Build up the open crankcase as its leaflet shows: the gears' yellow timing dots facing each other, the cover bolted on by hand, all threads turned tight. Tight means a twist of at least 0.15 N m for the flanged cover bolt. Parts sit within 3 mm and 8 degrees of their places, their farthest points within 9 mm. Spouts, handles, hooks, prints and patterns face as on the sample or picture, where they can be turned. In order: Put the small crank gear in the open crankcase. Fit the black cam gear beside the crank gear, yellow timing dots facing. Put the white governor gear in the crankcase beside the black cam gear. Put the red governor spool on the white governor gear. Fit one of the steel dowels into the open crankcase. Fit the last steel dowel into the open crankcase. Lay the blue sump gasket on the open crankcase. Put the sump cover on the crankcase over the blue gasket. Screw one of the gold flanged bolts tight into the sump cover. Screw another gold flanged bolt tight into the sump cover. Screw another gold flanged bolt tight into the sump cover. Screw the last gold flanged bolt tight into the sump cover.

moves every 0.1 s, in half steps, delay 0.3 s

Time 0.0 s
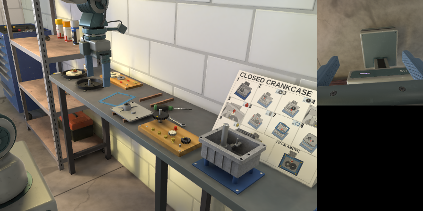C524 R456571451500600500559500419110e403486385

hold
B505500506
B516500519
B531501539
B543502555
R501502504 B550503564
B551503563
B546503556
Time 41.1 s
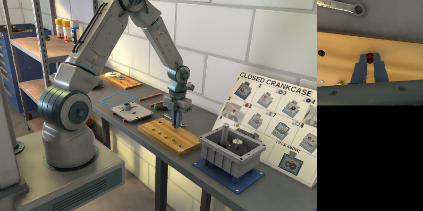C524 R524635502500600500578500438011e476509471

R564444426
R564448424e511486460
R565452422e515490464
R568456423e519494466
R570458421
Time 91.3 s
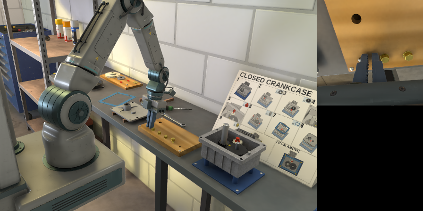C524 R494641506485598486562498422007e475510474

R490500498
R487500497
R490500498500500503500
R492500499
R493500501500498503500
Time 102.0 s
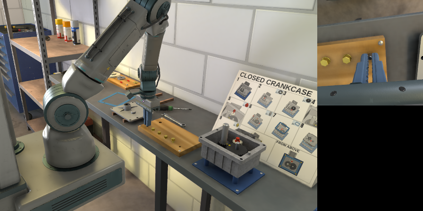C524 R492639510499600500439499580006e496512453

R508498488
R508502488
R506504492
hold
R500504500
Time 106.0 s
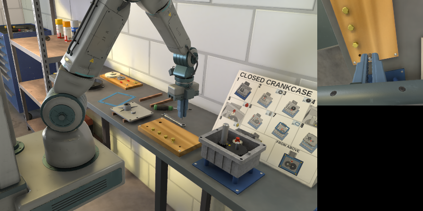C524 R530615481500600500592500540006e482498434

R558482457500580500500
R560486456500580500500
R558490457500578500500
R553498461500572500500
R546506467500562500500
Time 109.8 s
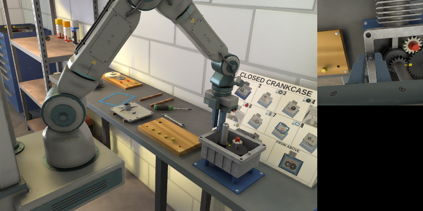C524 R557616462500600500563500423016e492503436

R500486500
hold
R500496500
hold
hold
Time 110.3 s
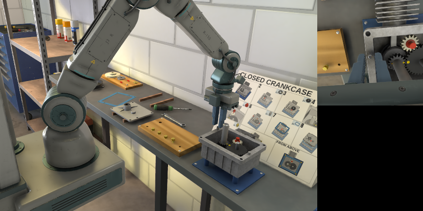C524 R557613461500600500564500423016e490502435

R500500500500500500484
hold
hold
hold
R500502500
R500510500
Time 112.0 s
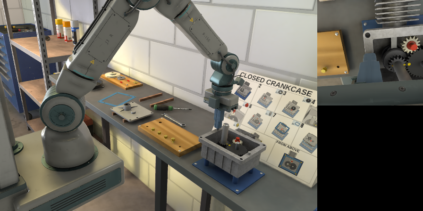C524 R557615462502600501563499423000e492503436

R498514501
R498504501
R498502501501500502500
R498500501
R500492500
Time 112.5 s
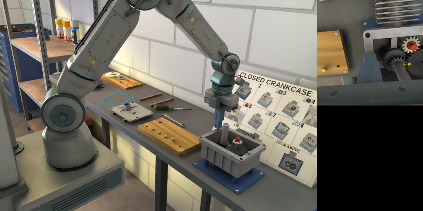C524 R557615462500600500563500423000e491503436

R500478500
R500470500
R500472500
R500484500
R500494500
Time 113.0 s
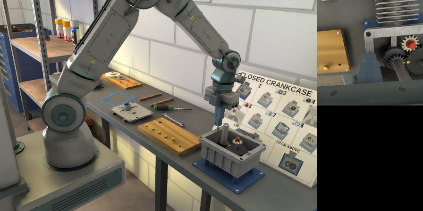C524 R557611462500600501563500423000e489502435

hold
hold
R489500509500502500528
R478502521500506500500
R459504542500512500500
R440508560500518500500
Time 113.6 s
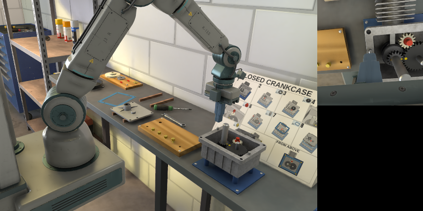C524 R556609462500600501563501423000e488501435

R427512571500520500500
R422514578500522500500
R420516579500522500500
R420518579500522500500
R420518579500524500500
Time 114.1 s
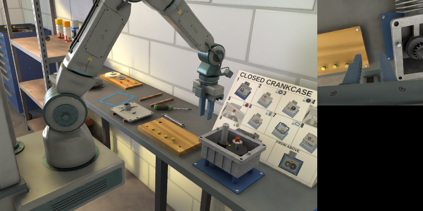C524 R542611476500600501552500415028e481498442

R420518579500524500500
R422518578500524500500
R420520576501522502500
R422520578501522502500
R420518579500522500500
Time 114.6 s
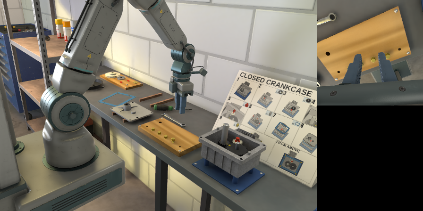C524 R521616497501600500533500405028e473498452

R420518579500524500500
R422520578500524500500
R422520578500524500500
R421520581501522502500e477522550
R420520579501522502500e476524549
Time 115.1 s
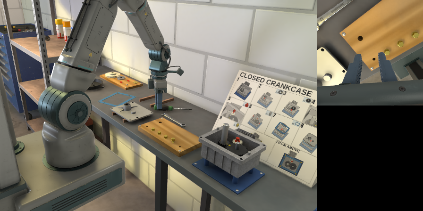C524 R500621518501600500512500401028e466501465

R422520578500524500500
R422522578500524500500
R420522579500522500500
R423522579501522502500
R422522578503522500500
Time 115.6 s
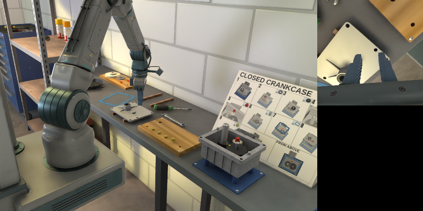C524 R478626538500600500490500400028e458507480

R422524578502524499500
R422524578500524500500
R422524578500522500500
R425526578500522500500
R428526573503522500500
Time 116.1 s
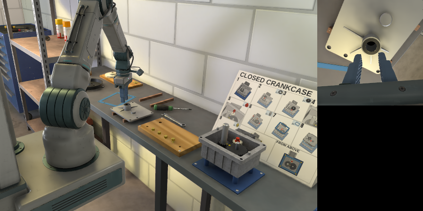C524 R457633559500600500470500405028e446518494

R436528564503520500500
R455522545500514500500
R473518527500508500500
R489510512
hold
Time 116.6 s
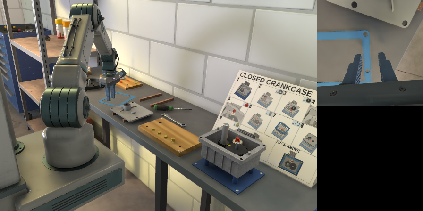C524 R438640578500600500452500412028e435533505

hold
hold
hold
R500508500
R500518500
R500524500
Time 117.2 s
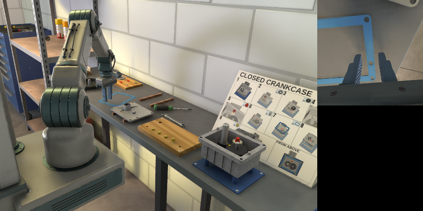C524 R436641580500600500450500413028e434535506

R500522500
R502516499
R500512500
hold
hold
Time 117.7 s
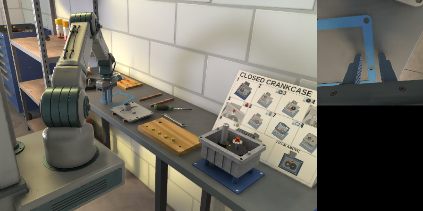C524 R436646580500600500450500413028e434538507

hold
hold
R500502500501500502482
hold
R500500500500500500500
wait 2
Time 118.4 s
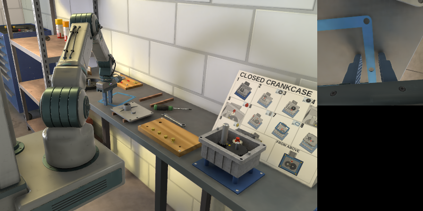C524 R436647580500600501450500413015e434538507

R502502499500500500495
R502502499500500500504
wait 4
R500488500
R503474497
R510458490500496500500
R521450475500492500500
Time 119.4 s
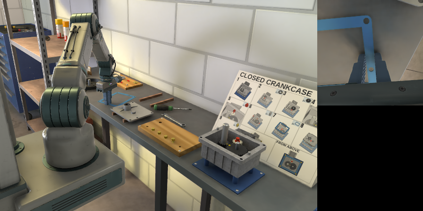C524 R436647580500600500450500413015e434538507

R541448456500488500500
R559452436500486500500e541432453
R567458427500484500500
R570462424498482501500
R570466421497482500500
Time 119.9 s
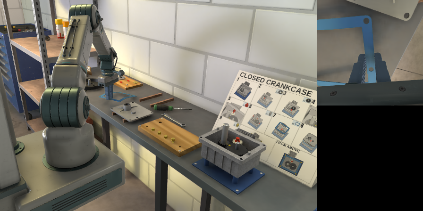C524 R442636573500600501456501410015e439524499

R571468423499482498500
R570468421500482500500
R570468421500482500500
R573470422500482500500
R573472422497482500500
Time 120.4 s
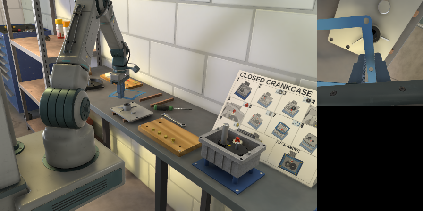C524 R461626553500600501471501404015e450510484

R573474422497482500500
R571474423500484500500
R570474421500484500500
R570474421500482500500
R571474423500482500500
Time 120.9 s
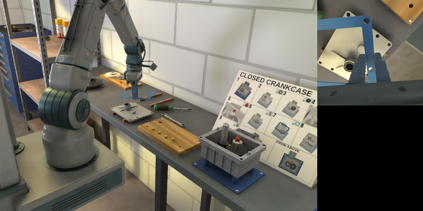C524 R480618533500600500487500401015e458500469

R573474422499482498500
R573476422499482498500
R573476422500482500500
R571476420498484501500
R571478420498484501500
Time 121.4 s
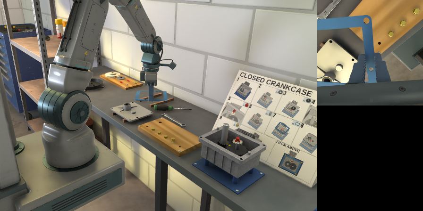C524 R499612512500600501504501400015e462495455

R573478422499482498500
R573478422499482498500
R573478422500482500500
R573478422500482500500
R573478422500482500500
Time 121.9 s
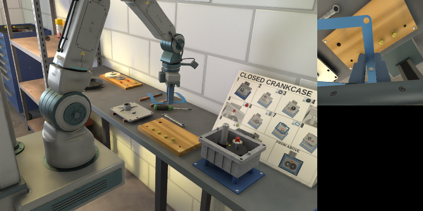C524 R519606491500600500519500402015e465493445

R573480422500482500500
R573480422499482498500
R573482422499482498500
R573482422500482500500
R574482420500484500500
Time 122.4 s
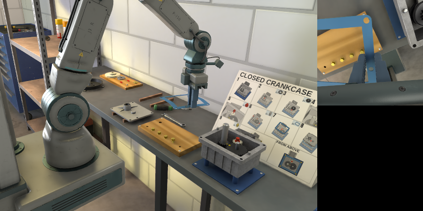C524 R538600470499600501535501406015e471494439

R573482419500484500500
R573482422499482498500
R573484422500482497500
R573486422502482499500
R568488425500484500500
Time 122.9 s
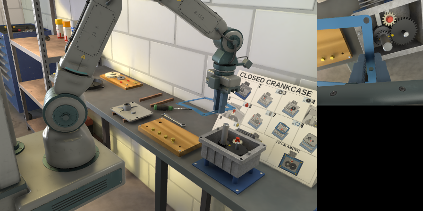C524 R558595449500600500550501413015e481497433

R560494435500486500500
R543508454499490498500
R525524471499494498500
R511544488
R503558497
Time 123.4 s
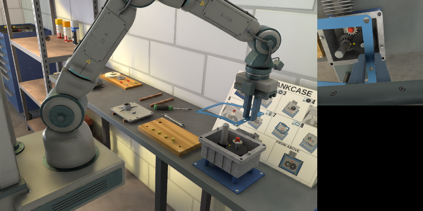C524 R575592430500600501562501422015e493504427

R498554501
R500536503
R498518501
R500506500
hold
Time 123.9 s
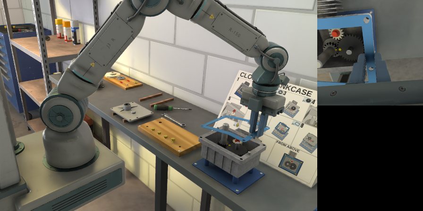C524 R577604427500600500564500423015e498507427

hold
R500506500
R500512500500498500500
R498516501
R497516500
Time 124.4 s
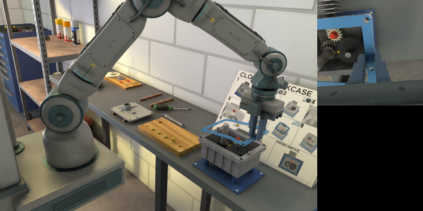C524 R577605427500600500563500423015e498508427

R499514498
R500512500
R500512500
R500514500
R502516499
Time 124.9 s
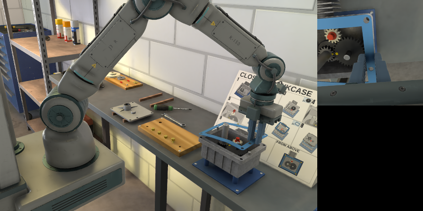C524 R577609427500600500564500423015e500509427

R502518499
R502516499
R502514499
R502512499
R500512500
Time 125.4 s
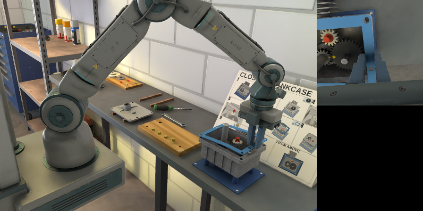C524 R577614427500600500564500423015e501510427

R500512500
R500512500
R500508500
hold
hold
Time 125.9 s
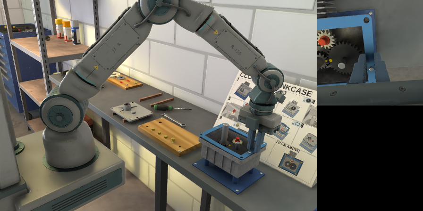C524 R578617427500600500564500423009e503512427

hold
R500494500
R500486500500500500517
R500470500
R500458500
R500446500
